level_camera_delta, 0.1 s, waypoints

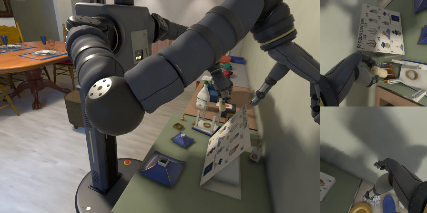R 275 171 354, 0 100 0, 92 0 -40, 96, tips 15 -12 123, 21 106 124, 4 106 125, -13 107 122, -28 104 102. L 349 405 884, 35 93 9, -25 0 97, 25, tips 15 -27 124, 24 -68 125, 6 -65 124, -10 -43 56, -22 -42 51. Base. Camera 607, 3 47 88, 100 -6 0

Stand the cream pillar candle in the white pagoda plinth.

R500500500 L470541516500487500486t502482495i498511497m500506498r500499500l501501501
